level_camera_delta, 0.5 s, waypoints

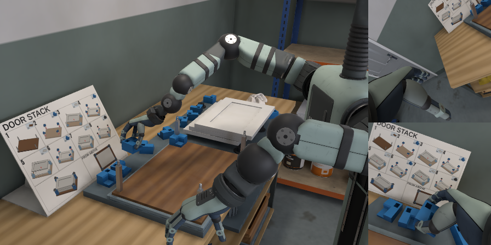R -167 593 1147, -31 86 -40, -79 -1 61, 46, tips 13 10 105, 20 69 105, 6 69 105, -9 35 47. L 40 497 579, 0 100 0, 100 0 -5, 81, tips 13 10 103, 18 -89 104, 3 -89 105, -11 -90 102. Base. Camera 716, 1 41 91, 100 -3 0

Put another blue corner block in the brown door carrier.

R497415342500480500485t502523496i499489498m500488497r500500500 L500500499 B500500500
